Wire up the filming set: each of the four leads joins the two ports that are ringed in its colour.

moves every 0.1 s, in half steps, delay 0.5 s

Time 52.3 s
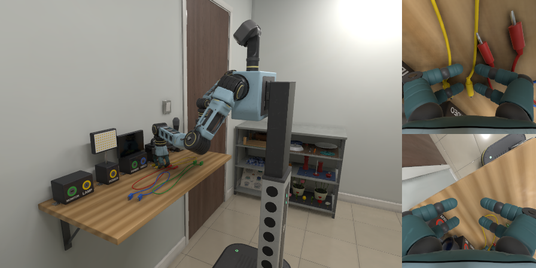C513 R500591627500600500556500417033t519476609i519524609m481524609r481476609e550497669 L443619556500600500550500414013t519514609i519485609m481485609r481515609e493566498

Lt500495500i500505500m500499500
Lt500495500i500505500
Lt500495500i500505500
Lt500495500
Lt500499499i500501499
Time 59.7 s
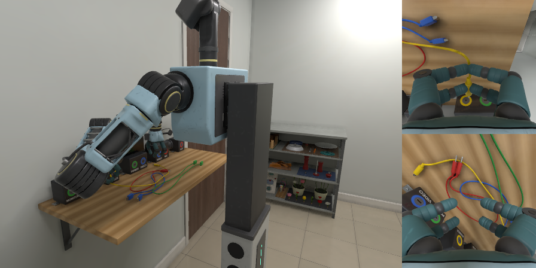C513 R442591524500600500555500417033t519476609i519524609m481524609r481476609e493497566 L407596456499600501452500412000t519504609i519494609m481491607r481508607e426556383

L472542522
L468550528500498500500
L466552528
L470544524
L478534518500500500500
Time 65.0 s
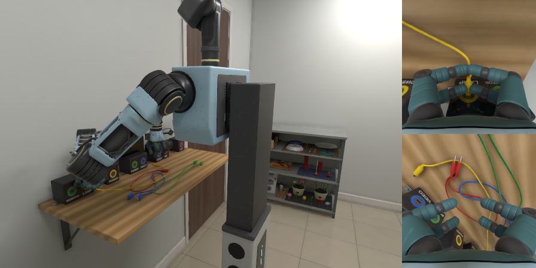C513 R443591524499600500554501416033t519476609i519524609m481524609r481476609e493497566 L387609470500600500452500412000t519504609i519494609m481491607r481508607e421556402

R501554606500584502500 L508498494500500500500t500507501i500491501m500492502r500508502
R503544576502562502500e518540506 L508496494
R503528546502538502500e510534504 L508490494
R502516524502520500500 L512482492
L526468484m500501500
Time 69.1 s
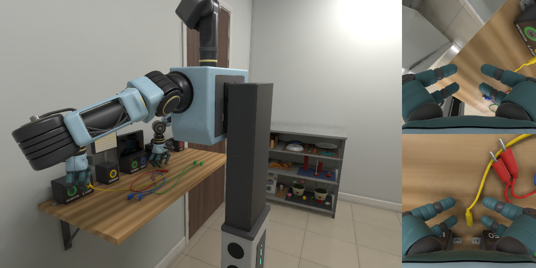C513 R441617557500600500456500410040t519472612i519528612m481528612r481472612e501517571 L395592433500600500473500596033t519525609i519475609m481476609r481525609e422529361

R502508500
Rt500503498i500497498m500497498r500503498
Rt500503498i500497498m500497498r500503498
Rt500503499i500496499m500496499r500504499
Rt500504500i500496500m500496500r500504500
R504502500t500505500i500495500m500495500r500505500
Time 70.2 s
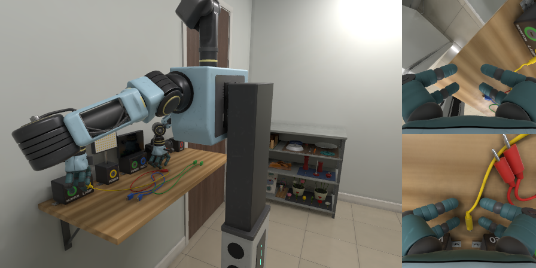C513 R441619557500600500456500410028t519478609i519522609m481522609r481478609e501517571 L395592433500600500473499596033t519525609i519475609m481476609r481525609e422529361

Rt500505500i500495500m500495500r500505500
Rt500505500i500496500m500496500r500504500
Rt500505500i500496500m500500501r500499500
Rt500505500i500495500m500501500r500499500
Rt500505500
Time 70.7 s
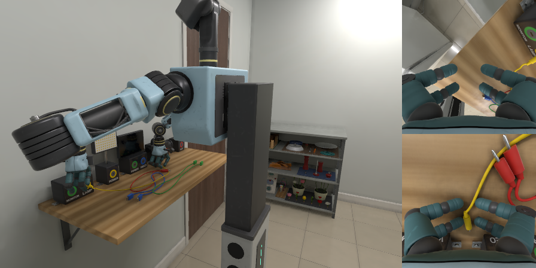C513 R441619557500600500456500410013t519486609i519515609m481515609r481485609e501517571 L395592433500600500473500596033t519525609i519475609m481476609r481525609e422529361

Rt500505500i500495500
Rt500501499i500498499m500497499r500502499
Rt500503497i500494496m500494497r500506497
Rt500505495i500491494m500491495r500509495
Ri500491494m500492495
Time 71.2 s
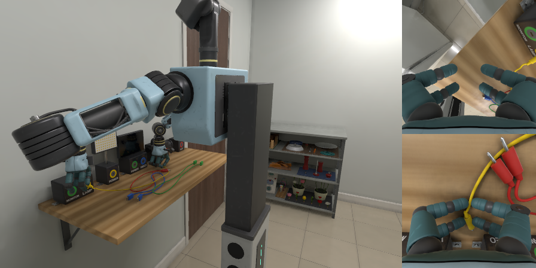C513 R441619557500600500456500410002t519493609i519510609m481513609r481486609e501517571 L395592433500600500473500596033t519525609i519475609m481476609r481525609e422529361

hold
Rt500507495i500489492m500490493r500510494
Rt500512489i500482483m500482485r500517485
R502496500t500517482i500476472m500476474r500523474
R502486500i500476471m500477473r500523473
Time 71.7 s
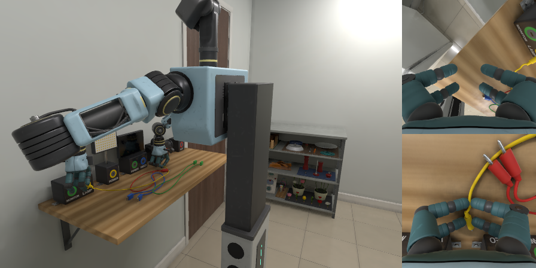C513 R441619557500600500456500410000t519494609i519509609m481511608r481488608e501517571 L395592433500600500473500596033t519525609i519475609m481476609r481525609e422529361

R504470498i500477473m500477474r500523475
R512454496t500516484i500477474m500478475
R524442492
R548438485
R570436475
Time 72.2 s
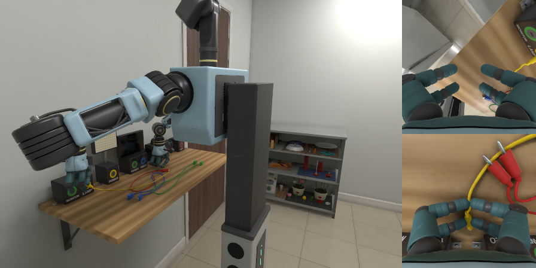C513 R441619557500600500456500410000t519495607i519508607m481508607r481490607e501517571 L395592433500600500473500596033t519525609i519475609m481476609r481525609e422529361

R578436461e578476523
R573436445
R551438419500502500500
R523440396500504500500
R492452376m500478474
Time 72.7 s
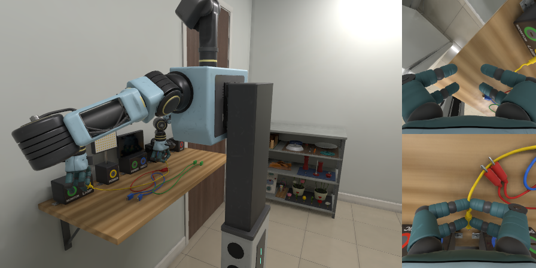C513 R445609555500600500456500410000t519495607i519507607m481508607r481490607e508511574 L395592433500600500473500596033t519525609i519475609m481476609r481525609e422529361

R466464366500504498500
R444480359e377500456
R430492359498504500500e363504440
R422498359e375538430
R420504363e401598427
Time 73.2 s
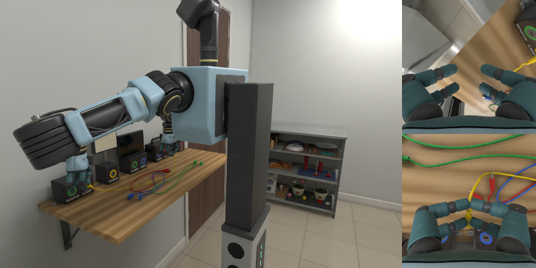C513 R456597542499600500455500411000t519495607i519507607m481508607r481490607e514508576 L396591433500600500473500596033t519525609i519475609m481476609r481525609e422529361

R418512375e415616419
R415526389498502502500
R411540407
R411550421
R417554447
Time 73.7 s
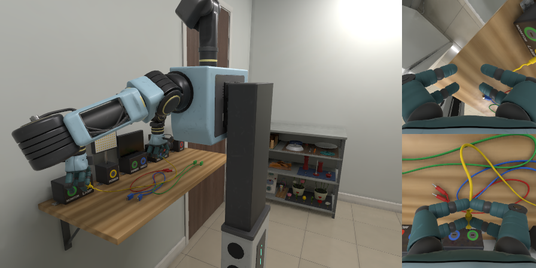C513 R443594515500600501453501412000t519495607i519507607m481508607r481490607e490513565 L395592433500600500473500596033t519525609i519475609m481476609r481525609e422529361

R426552473
R444546495
R460538509
R476524512
R490514510500500502500
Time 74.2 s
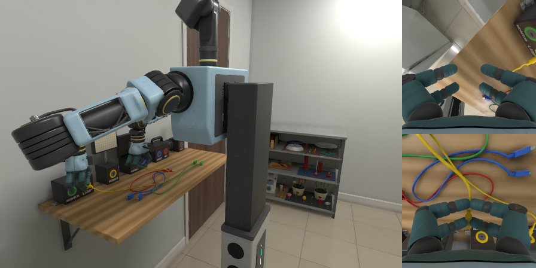C513 R426600495501600501452501412000t519495607i519507607m481508607r481490607e475527547 L395592433500600500473500596033t519525609i519475609m481476609r481525609e422529361

hold
hold
hold
hold
hold
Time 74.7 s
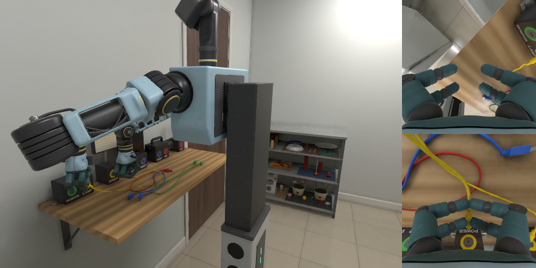C513 R416608494500600500452500412000t519495607i519507607m481508607r481490607e472531541 L395592433500600500473500596033t519525609i519475609m481476609r481525609e422529361

hold
R502498502
hold
hold
hold
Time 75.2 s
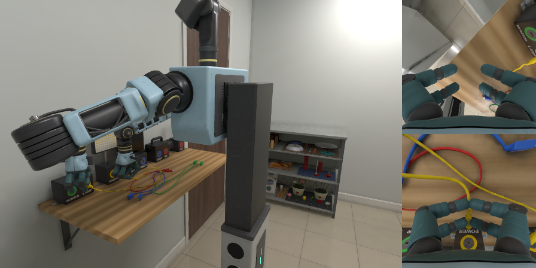C513 R415609494500600500453500412000t519495607i519507607m481508607r481490607e472531541 L395592433500600500473499596033t519525609i519475609m481476609r481525609e422529361

hold
hold
hold
hold
hold
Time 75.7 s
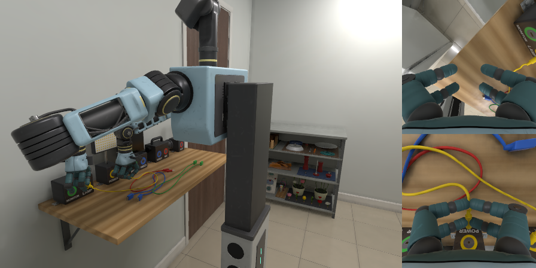C513 R415609494500600500452500412000t519495607i519507607m481508607r481490607e472531541 L395592433500600500473499596033t519525609i519475609m481476609r481525609e422529361

hold
R494498506
R486498512
R472498520
R462498524
R460498523
R464498522
R472498518
R478498516
R484498510
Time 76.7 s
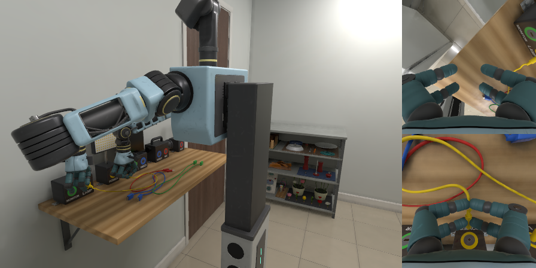C513 R411609497500600500453500412000t519495607i519507607m481508607r481490607e471531539 L395592433500600500473499596033t519525609i519475609m481476609r481525609e422529361

R490498508
R494498506
hold
hold
hold
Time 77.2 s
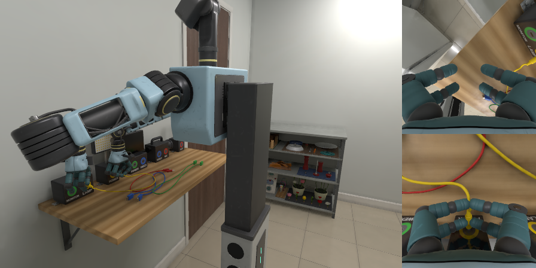C513 R405609500500600500453500412000t519495607i519507607m481508607r481490607e470531535 L395592433500600500473499596033t519525609i519475609m481476609r481525609e422529361

hold
R498498506
R494498506
R490498508
R486498510
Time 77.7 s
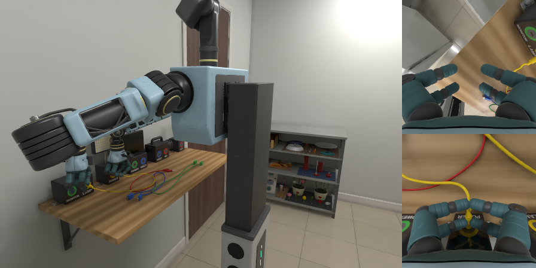C513 R404608500500600500453500412000t519495607i519507607m481508607r481490607e469531535 L395592433500600500473499596033t519525609i519475609m481476609r481525609e422529362

R486498512
R488498510
hold
Rr500523474
hold
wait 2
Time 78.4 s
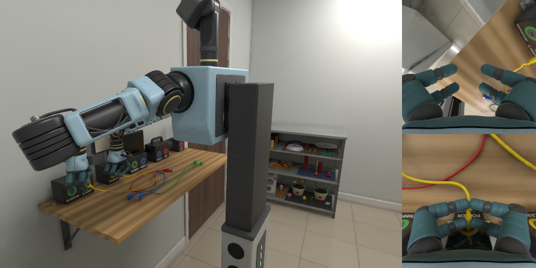C513 R404609501500600500453500412000t519495607i519507607m481508607r481490607e469531533 L396591433499600501473499596033t519525609i519475609m481476609r481525609e422529362

R492498510t500513487i500479478m500480478r500521478 L492504490500494500500
R494498508t500501496i500492491m500492491r500509491 L484508474498488500500
R498498506t500486501i500510500m500509500r500492500 L471514450498476498500
R502498502t500482503i500517503m500517502r500485502 L463518432498468498500
Rt500479504i500521504m500519503r500483503 L465518430500468500500
Ri500517503m500513503r500488503 L475512440500472500500
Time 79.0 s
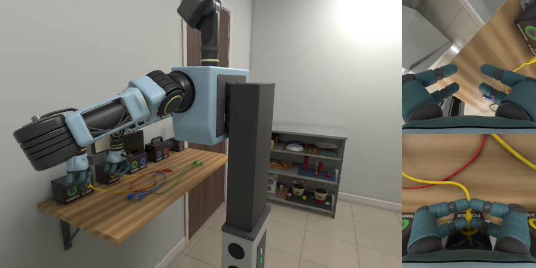C513 R404609501500600500452500412000t519495607i519507607m481508607r481490607e469531533 L396591433499600501473499596033t519525609i519475609m481476609r481525609e422529361

Rt500495500i500507501m500505501r500495501 L489504460
R510496500t500500501i500501500 L496500480
R508494500t500501500i500499500
R510488498
R520474492
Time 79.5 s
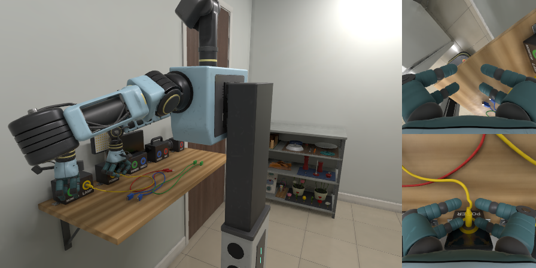C513 R403609501500600500452500412030t519476609i519522609m481523609r481477609e469531534 L389595422501600500457500590033t519525609i519475609m481476609r481525609e426523356

R536460484
R562450477
R588448475t500499500
R608450503
R618456537
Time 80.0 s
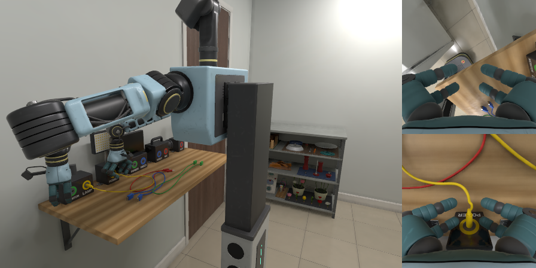C513 R404608501500600500453500412033t519476609i519525609m481525609r481475609e469530536 L388595419501600500452500588033t519525609i519475609m481476609r481525609e426522355

R621458574
R619462592
R603468587e591472587
R583476571e577476565
R553484545e550482539
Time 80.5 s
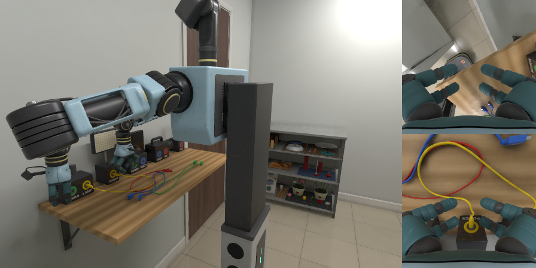C513 R418598498499600500453500412033t519475609i519524609m481525609r481475609e476525549 L388595418501600500452500588033t519525609i519475609m481476609r481525609e426522355

R530492524
hold
hold
hold
L504498500
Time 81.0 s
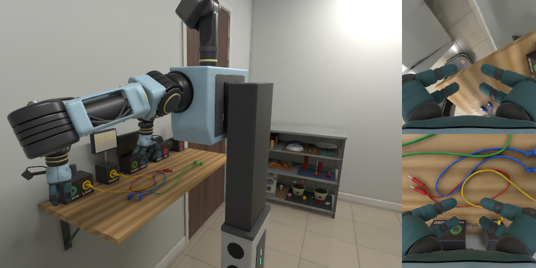C513 R437592513499600500453499412033t519475609i519524609m481525609r481475609e493521566 L388595419500600500452500588033t519525609i519475609m481476609r481525609e426521355

hold
B500496500
B500489500
B500480500
B500472500
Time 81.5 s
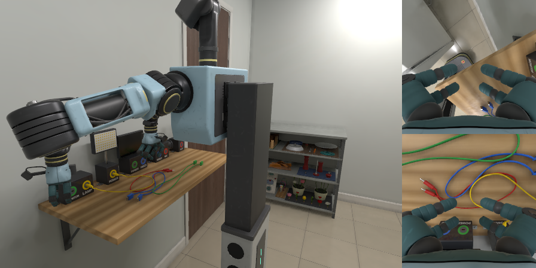C513 R439592515500600500452500412033t519475609i519524609m481525609r481475609e494520566 L388595419501600500452500588033t519525609i519475609m481476609r481525609e426521355

B500465500
B500459500
B500452500
B500446500
B500441500
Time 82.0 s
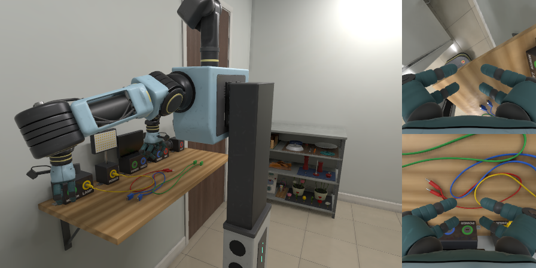C513 R443592521500600500452500412033t519475609i519524609m481525609r481475609e498520573 L392595425501600500452500588033t519525609i519475609m481476609r481525609e430522362

B500438500
B500434500
B500431500
B500429500
B500429500
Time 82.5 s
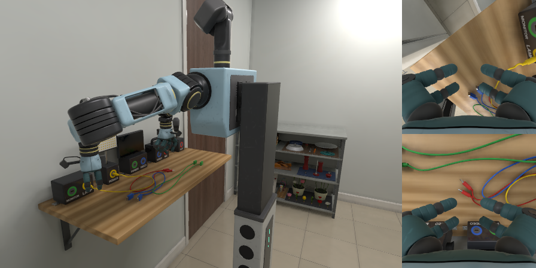C513 R456592544500600500452500412033t519475609i519524609m481525609r481475609e511520596 L405595448501600500452500588033t519525609i519475609m481476609r481525609e443521385

B500429500
B500430500
B500431500
B500434500
B500438500
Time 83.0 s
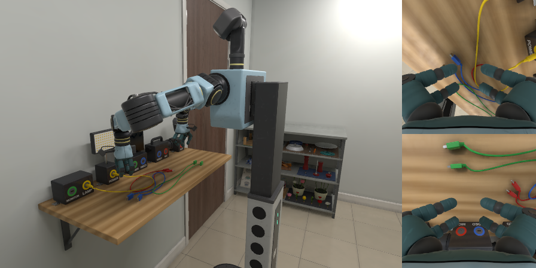C513 R475592577500600500452500412033t519475609i519524609m481525609r481475609e529520629 L424595481500600500452500588033t519525609i519475609m481476609r481525609e462521417

B500443500
L500500498500498500500 B500448500
B500454500
L500500496 B500461500
B500468501
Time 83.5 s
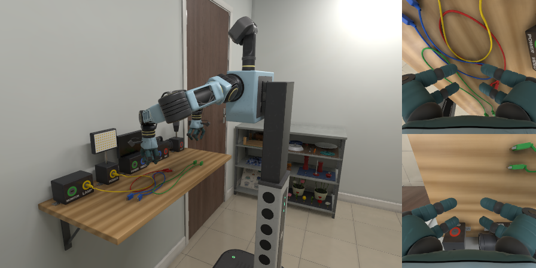C513 R493592609500600500452500412033t519475609i519524609m481525609r481475609e547520660 L442595513500600500452500588033t519525609i519475609m481476609r481525609e480521449

B500475501
B500483500
B500491499
hold
hold
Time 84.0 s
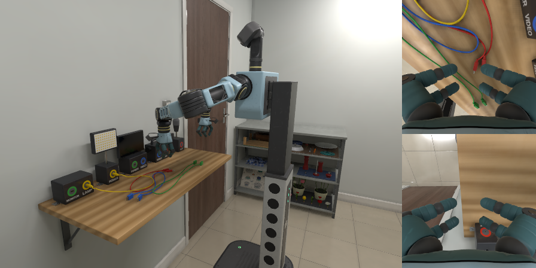C513 R505592630500600500453500412033t519475609i519524609m481525609r481475609e559520681 L454595533500600499452501587033t519525609i519475609m481476609r481525609e492521469

hold
hold
hold
hold
L494508504
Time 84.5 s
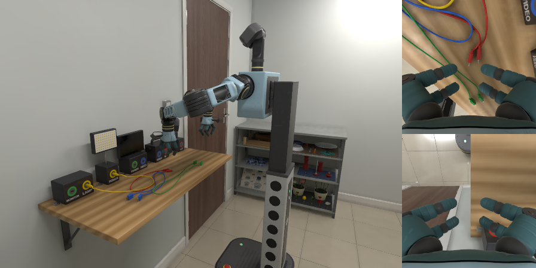C513 R507592633500600500452500412033t519475609i519524609m481525609r481475609e561520685 L456595537500600500452501588033t519525609i519475609m481476609r481525609e494521473

L482522506
L466540510
L456554515500500502500
L456554515
L464544514
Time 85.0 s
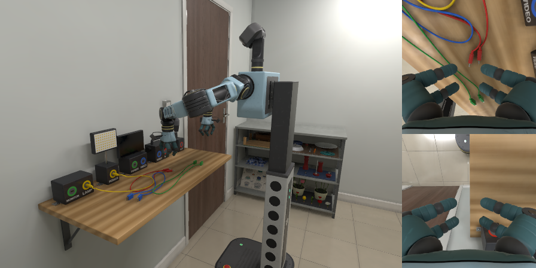C513 R507592633500600500452500412033t519475609i519524609m481525609r481475609e561520685 L455595537500600500452500588033t519525609i519475609m481476609r481525609e494522473

L478528510
hold
L498504502
hold
hold
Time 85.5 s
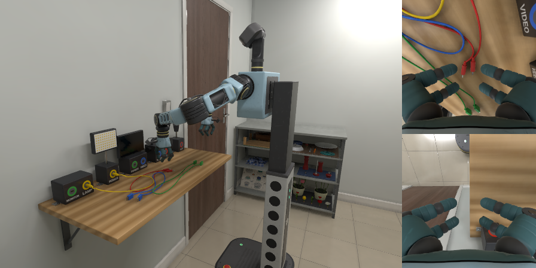C513 R507592633500600500453500412033t519475609i519524609m481525609r481475609e561520685 L448605539501600500452501587033t519525609i519475609m481476609r481525609e491530479

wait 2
L498508504494498512500
L494520508486498526500
L492532514480498536500
L490538516480498538500
L492538514484498530500
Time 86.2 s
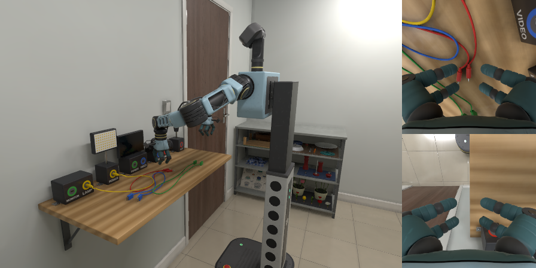C513 R507592633500600500452500412033t519475609i519524609m481525609r481475609e561520685 L446606540500600500452500588033t519525609i519475609m481476609r481525609e490532481

L494534512
L496526512
L496520514
L492512520
L488506526m500499500
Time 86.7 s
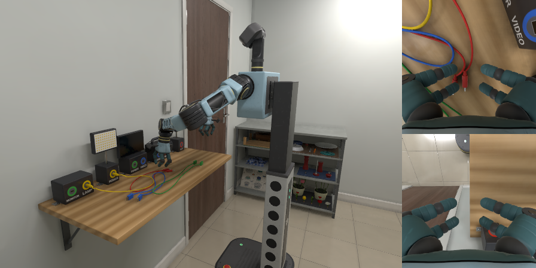C513 R507592633500600500452500412033t519475609i519524609m481525609r481475609e561520685 L444612542481598489450501587033t519525609i519475609m481476609r481525609e490537484

L486498526
L488488522502500500500m500499501
L494470510508494490500m500499502
L502452498516488478500
L510446490522484468500
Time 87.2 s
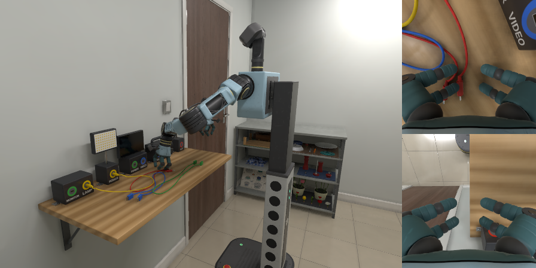C513 R507591633500600500453500412033t519475609i519524609m481525609r481475609e561520685 L442616544478597487450501587033t519525609i519475609m481476608r481525609e489540488

L512450486524484464500m500501500
L510466492520488472500m500500499
L504480496512492482500
hold
hold
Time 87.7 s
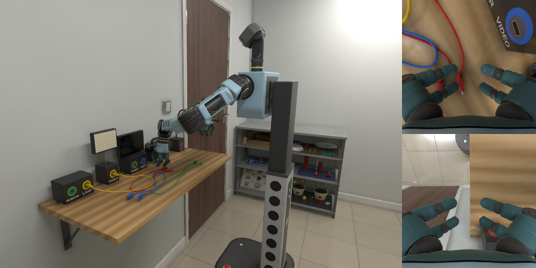C513 R507592633500600500452500412033t519475609i519524609m481525609r481475609e561520685 L441611546487599492446500584033t519525609i519475609m481475610r481525609e488538488

hold
hold
L504510498500514500500t500496500i500504500m500504500r500495500
L506522498498528500500t500494497i500509496m500509496r500491496
L506540498498538500500t500497500i500504500m500504500r500496500
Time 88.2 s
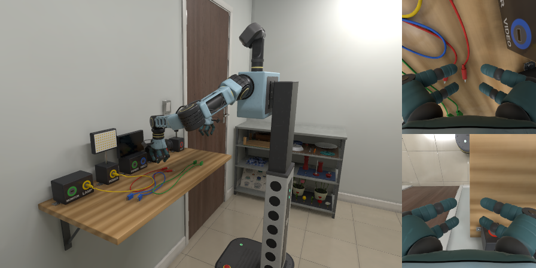C513 R507592633500600500452500412033t519475609i519524609m481525609r481475609e561520685 L442607546500600500441500581033t519525609i519475609m481475609r481525609e488536486

L506552498500542500500t500493497i500510495m500510495r500491495
L506554498500532500500t500501502i500499502m500499502r500501502
L504548498t500501501i500498502r500502501
L504536498
L504524500
hold
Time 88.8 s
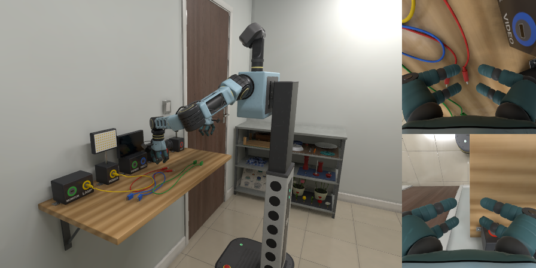C513 R507592633500600500452500412033t519475609i519524609m481525609r481475609e561520685 L442610545500600500453500588023t519520608i519481607m481481608r481519608e488538487

Lm500499500
hold
hold
L504502498t500496500i500505500m500505500r500495500
L504502496
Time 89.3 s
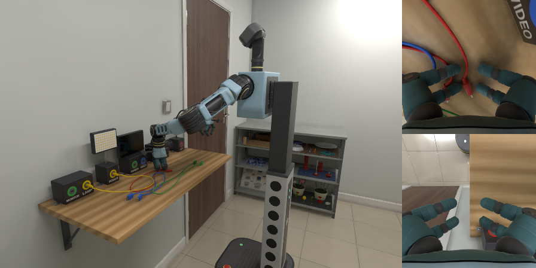C513 R507592633500600500453500412033t519475609i519524609m481525609r481475609e561520685 L442619545501600500463500593024t519520609i519480609m481480609r481520609e489540489

L504502494t500496500
L504502494t500496501i500504501m500504501r500496501
Lt500496501i500504501m500504501r500496501
Lt500496501i500504501m500504501r500496501
Lt500495500i500505500m500505500r500495500
Lt500495500i500505500m500499500r500501500
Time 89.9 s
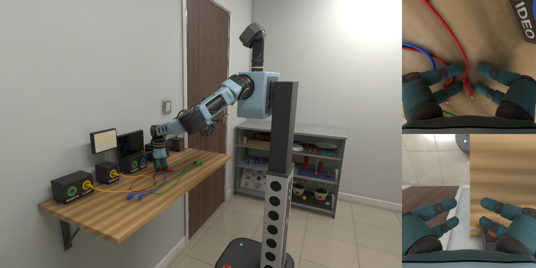C513 R507592633500600500452500412033t519475609i519524609m481525609r481475609e561520685 L443619545500600500463500593017t519517608i519484608m481484609r481517608e489540488

Lt500495500i500505500m500499500r500501500
Lt500495500i500505500
Lt500495500i500505500
Lt500495500i500505500
Lt500495500
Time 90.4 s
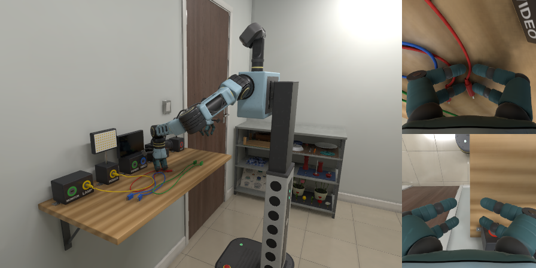C513 R507592633500600500452500412033t519475609i519524609m481525609r481475609e561520685 L443619544500600500463500593006t519511609i519489609m481488609r481513609e489540488

Lt500499500i500501500
Lt500497498i500504497m500504498r500496498
Lt500495496i500508494m500507496r500493496
Lt500494495i500510493m500509494r500491494
Lr500492495
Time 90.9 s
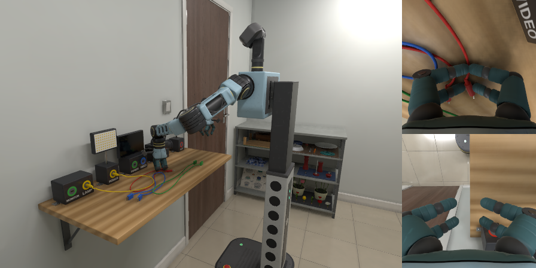C513 R507592633500600500453500412033t519475609i519524609m481525609r481475609e561520685 L443619544500600500463500593000t519506610i519493610m481486609r481514609e489540488

Li500509494
hold
hold
Lt500493494i500512491m500510493r500491493
L504498498t500487489i500519482m500518485r500483485
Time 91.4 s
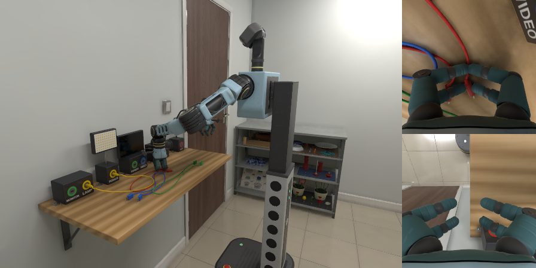C513 R507592633500600500452500412033t519475609i519524609m481525609r481475609e561520685 L443619544500600500463500593000t519505609i519493609m481488608r481512608e489540488

L504486498t500483481i500524470m500524473r500477474
L504472500500498500500i500524470
L508452506500488500500t500483482i500524471m500521477r500479477
L514436516500472500500
L526424532500442500500t500482481i500524470m500522476r500478476
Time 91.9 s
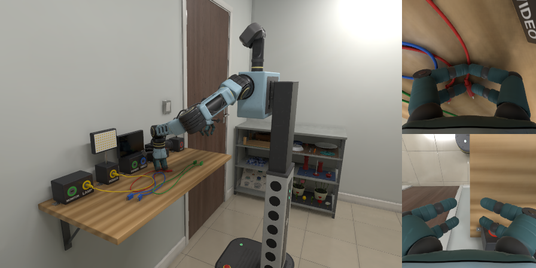C513 R507592633500600500453500412033t519475609i519524609m481525609r481475609e561520685 L443619544500600500463500593000t519505609i519494609m481489608r481511607e489540488

L537418548500412500500m500522475
L547424561500390500500
L553436567498378500500
L555458571498372500500
L555476571500370500500
